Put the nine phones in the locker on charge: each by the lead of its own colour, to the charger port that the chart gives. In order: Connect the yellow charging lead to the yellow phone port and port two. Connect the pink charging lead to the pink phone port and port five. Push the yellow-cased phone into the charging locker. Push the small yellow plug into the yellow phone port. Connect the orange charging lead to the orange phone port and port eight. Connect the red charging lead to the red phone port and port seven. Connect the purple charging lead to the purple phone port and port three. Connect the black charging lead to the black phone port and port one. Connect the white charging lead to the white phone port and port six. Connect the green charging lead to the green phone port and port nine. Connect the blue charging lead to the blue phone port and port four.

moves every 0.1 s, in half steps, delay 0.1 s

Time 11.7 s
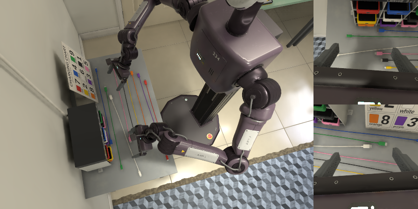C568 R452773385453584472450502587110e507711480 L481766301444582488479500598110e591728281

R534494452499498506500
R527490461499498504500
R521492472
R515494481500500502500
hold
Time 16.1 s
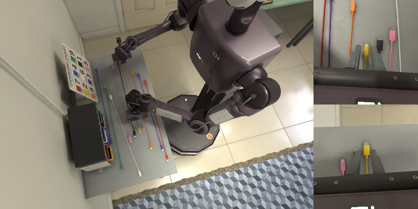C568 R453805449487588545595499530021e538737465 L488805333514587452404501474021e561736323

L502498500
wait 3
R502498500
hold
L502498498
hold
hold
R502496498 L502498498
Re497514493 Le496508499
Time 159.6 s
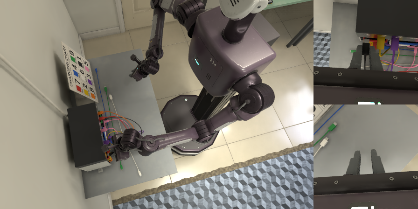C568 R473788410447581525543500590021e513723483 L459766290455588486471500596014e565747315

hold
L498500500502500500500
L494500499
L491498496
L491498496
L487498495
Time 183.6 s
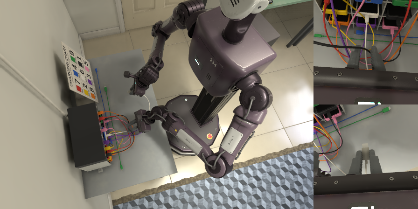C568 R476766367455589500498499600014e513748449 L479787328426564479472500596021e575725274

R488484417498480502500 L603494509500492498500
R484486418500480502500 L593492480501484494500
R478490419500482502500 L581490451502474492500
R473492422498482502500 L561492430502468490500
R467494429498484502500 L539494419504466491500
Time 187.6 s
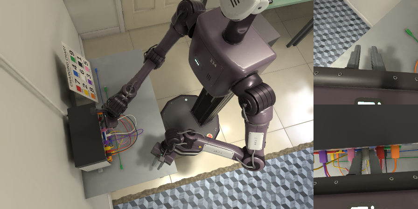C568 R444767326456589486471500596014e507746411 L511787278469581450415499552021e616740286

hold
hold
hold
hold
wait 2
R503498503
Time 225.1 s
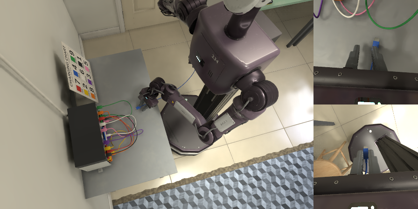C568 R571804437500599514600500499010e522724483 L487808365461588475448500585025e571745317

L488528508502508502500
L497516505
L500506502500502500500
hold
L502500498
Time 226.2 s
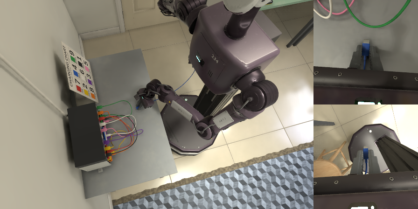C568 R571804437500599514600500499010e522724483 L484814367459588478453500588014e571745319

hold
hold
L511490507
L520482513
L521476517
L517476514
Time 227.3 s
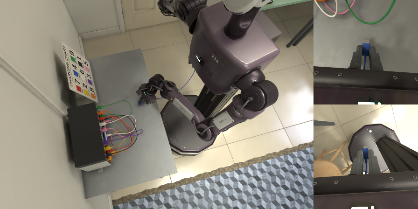C568 R571804437500599514600500499010e522724483 L486804369459588478453500588014e570745317

L530480478
L539486474500496500500
R498498498500498500500 L542488471500496500500
R469496491504490499500e491490502 L537488465500496500500
R434492483510482500500e475496492 L530488460500496500500
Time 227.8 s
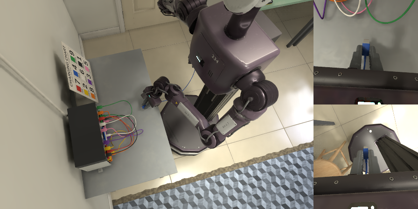C568 R568804436500599515600500503010e521723483 L495800362460589477450500587014e576744307

R413490478514476501500e444508467 L522488456500496500500
R403488476514474501500e427500459 L519488455500496500500
R399488475516472504500e440480484 L517488453500496498500
R399488477516472504500e472470506 L517486453500496498500
R397488476515470506500e485482505 L517486453500496500500
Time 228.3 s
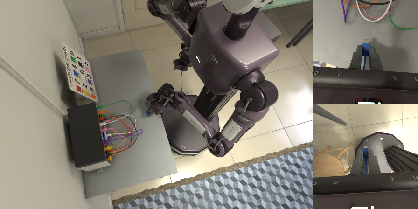C568 R541801429493596528596500527010e508720478 L500796349462589476447500585014e584743299

R400488473515470506500 L515486452500496500500
R404486464515470507500 L513486452500494500500
R413484451515468507500 L511488451
R427484442512466509500 L509488451500496500500
R445484434512466509500 L510486449500496500500
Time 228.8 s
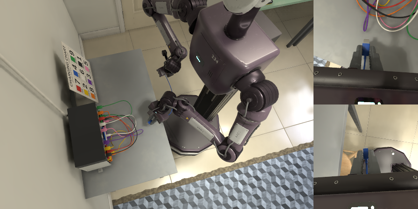C568 R516797417477590536583500555010e500720472 L503793336463589475443500582014e594742294

R461482427510466509500 L511486451500494500500
R473482420510466510500 L511486451
R481482414508466510500 L509486451500496500500
R484482410508466510500 L507486450500496500500
R486482411508466510500 L509488451500494500500
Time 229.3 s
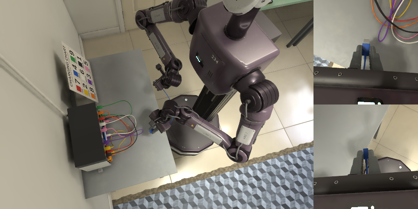C568 R508792395457584533561500579010e493727453 L505789322464589474440500580014e605743295

R485482412508466510500e505528444 L509486453
R485484412506466512500e520534459 L509486453500496500500
R485484414504466511500e515526454 L509486453500496498500
R485482414504466511500e499512442 L509486453500494500500
R483482412503466513500e490500436 L507486452498494500500
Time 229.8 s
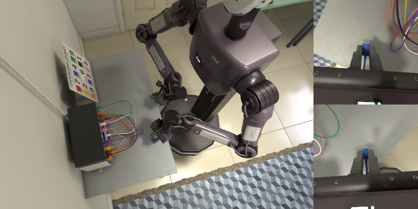C568 R503788370439576521532500595010e494733437 L508786309466590473437499577014e613745301

R483482412503464513500 L507486452498496500500
R483482412501464513500 L509486453500496500500
R485482414501466513500 L509486453500496500500
R480482415499466512500 L509484453500496500500
R467484419500464510500 L508486455500496500500
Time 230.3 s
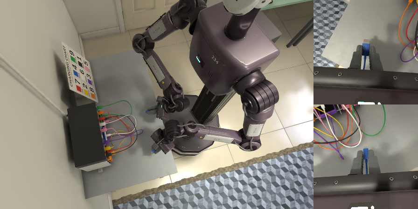C568 R498783346426568500500500600010e491730420 L510782295467590472434499575014e617747310

R452488423498464508500 L508486455500494500500
R433492435499468504500 L507486452
R417496450498474502500 L507486452500496498500
R410498465498482500500 L508486455498494498500
R410498473498490500500 L508484455
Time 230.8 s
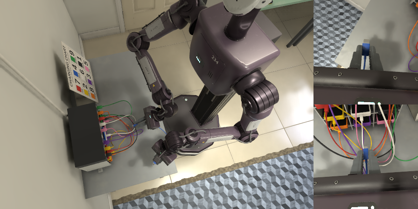C568 R479782328426564480473500596010e485723420 L512779281469591471430500572014e615749318

R415498476 L508486455500496500500
R417498477 L508488457
R424500481500500500500 L506488464500496500500
R434498485 L506490473
R445496487 L505492479
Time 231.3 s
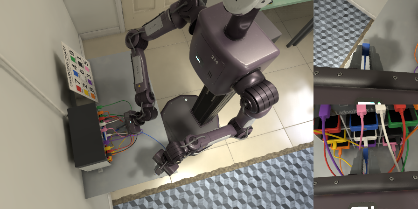C568 R457782322427565478472500596010e484722420 L513776270470591470428500570014e609751323

R457496490 L504494484500498500500
R477498495 L504494493
L502496498
hold
hold
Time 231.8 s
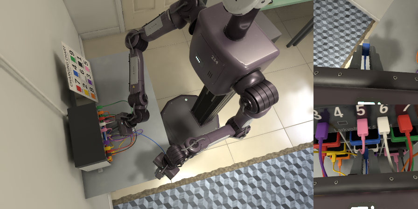C568 R451782320427564478472500596010e484722419 L514775268471591470428500569014e608751324

hold
hold
R500500502
R499500504 L500500502
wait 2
L502498502
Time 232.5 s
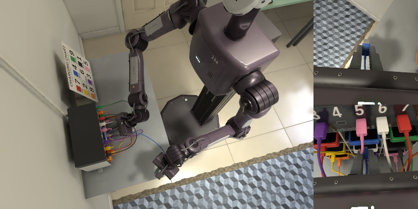C568 R451782320427564478472500596010e484722419 L513775268471591470428500569014e608751323

hold
R498498500 L502498502
R495496497
R491496496
R488496497
R486498499
R482498498
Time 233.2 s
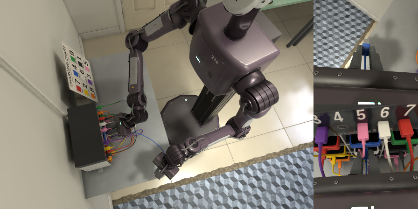C568 R449781319427565478471500596010e484722418 L514775268471591470428500569014e608751323

R478498497
R476498497
R476496497
R482496498
hold
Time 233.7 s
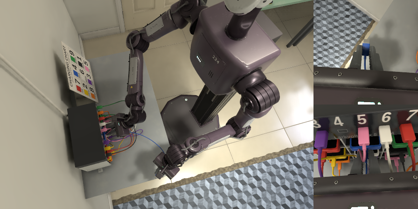C568 R447781319428566479471499596010e485723418 L514775268471591470428500569014e608751323

hold
R484494498
hold
R482494498
R481494496
R478498497
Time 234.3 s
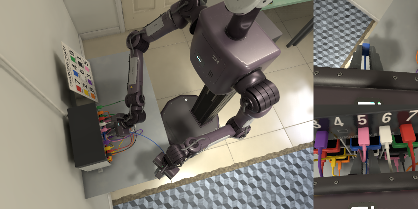C568 R448781319428566479471499596010e485723418 L514775268471591470428500569014e607751323

R478500499
R476498499
R476496497
R474496496
hold
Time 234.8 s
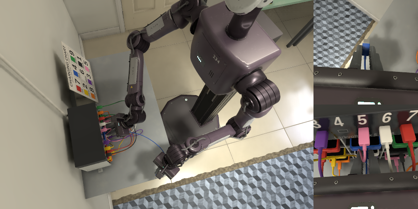C568 R447781319428566479471499596010e485723418 L514775268471591470428499569014e607751323

hold
R488498499
R499498504497502505511
R501498504
hold
hold
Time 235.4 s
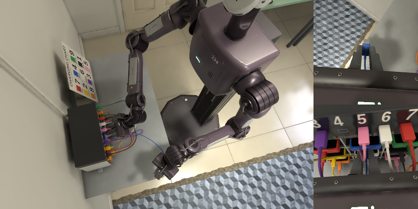C568 R448781319427565479472500596011e484722418 L513776268471591470428500569014e607751323

R502498502
hold
hold
hold
hold
R521484507 L489490522498506500500
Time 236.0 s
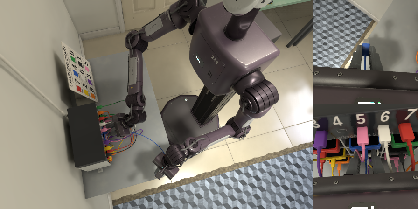C568 R447781319426564479472500596021e484722418 L513775268471591470428500569014e608751323

R542472514 L478484544498512500500
R565474521 L470478559500516502500
R581482525 L466476566500518502500
R592488527500500500500 L464474570500518502500
R598494529 L464476566500518502500
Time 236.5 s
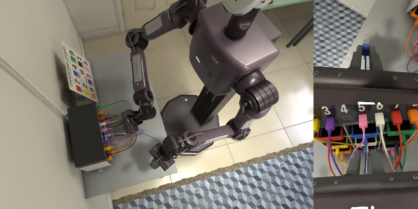C568 R463776324427564478472500596021e484723422 L506771281467590473437500578014e606751319

R602496530 L462478565500518502500e469502499
R602496532 L458478566500518502500
R594498544500504500500 L454480565500520502500
R580502562500510498500e511514507 L453482561500520502500
R547508583501518494500e510518535 L450484558500518502500
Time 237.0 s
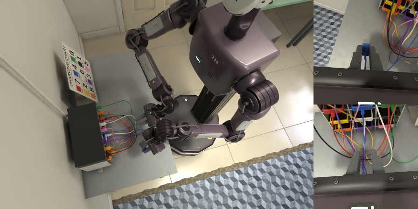C568 R490775334426565480473500596021e485723422 L494765299461589478452500588014e598751318

R512514599502524492500e507510561 L446488557500516502500
R486518608502528490500e505502577 L442490556500516502500
R473518609502530490500 L441492552500516502500
R470518606502530490500 L439496541500516502500
R470516604500530492500 L439496533502514502500
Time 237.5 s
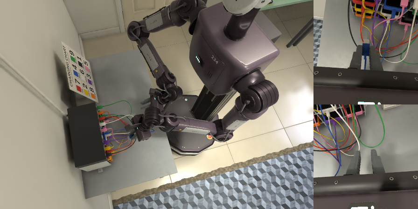C568 R489779361430571498497500600021e486723443 L478763313457589484466500594014e583749319

R470516604500528492500 L443498518502508502500
R470516602500528492500 L444502504500504502500
R470516602498528491500 L444504493
R471516600498528491500 L447504488
R473516600498528491500 L458508486
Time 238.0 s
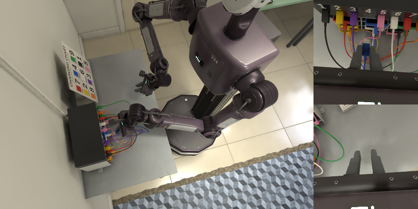C568 R479784390438577515524500597021e494717468 L461763315456589487471500596014e569745320

R474514595498526491500 L466510486
R481510576497520495500 L474512488
R486506550498514498500 L479512491
R495502523500508500500 L491508496
R501500506 L498502498
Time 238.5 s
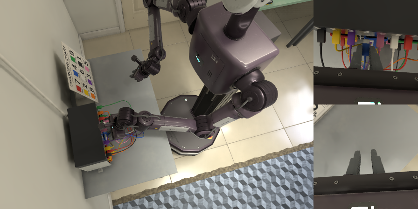C568 R473788410447581525543500590021e504715480 L452767313455588487471500596014e564742319

hold
hold
hold
hold
R505498497 L505498497
R505498495
